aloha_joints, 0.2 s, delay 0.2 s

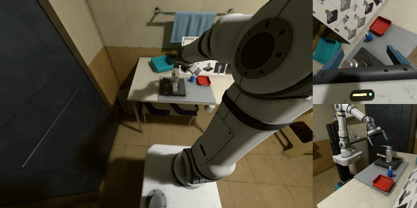R joints -9 4 122 -66 30 -68, 585 -20 232, 65 -36 -67, -67 -69 -28, 110. Torso joints 379. Base. Camera -3 155 622, 59 4 -80, 7 -100 0
[-0.157, 0.061, 2.130, -1.152, 0.527, -1.179, 1.00, 0.379, 0.000, 0.000, 0.000]

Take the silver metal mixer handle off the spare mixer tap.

[-0.292, 0.055, 2.155, -1.395, 0.461, -1.296, 1.00, 0.379, 0.000, 0.000, 0.000]
